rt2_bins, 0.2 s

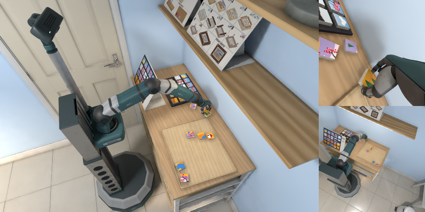R 781 -28 63, 6 -24 -97, 96 28 -1, 29, tips 15 16 124, 15 77 125, 7 44 67. Base. Camera 178 -784 1227, 19 62 -76, 93 -35 -6

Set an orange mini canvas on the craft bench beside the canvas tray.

0 142 151 114 129 128 135 217 128 128 128 128 128 128 128 128 128 128 128 128
